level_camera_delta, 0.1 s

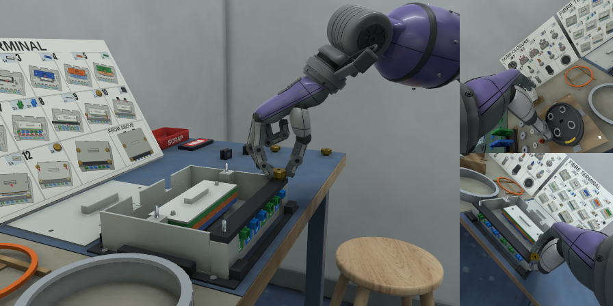R 72 175 580, 0 100 -1, -99 0 14, 15, tips 14 31 124, 23 61 126, 6 61 125, -10 43 55. L -211 -10 151, 0 100 0, 91 0 -42, 96, tips 15 12 123, 21 -106 124, 4 -106 125, -13 -107 122. Base. Camera 245, 0 25 97, 100 1 0

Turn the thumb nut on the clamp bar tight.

R499500501501550499485t501505499i500498499m500498499r500500500 L500500500 B500500500
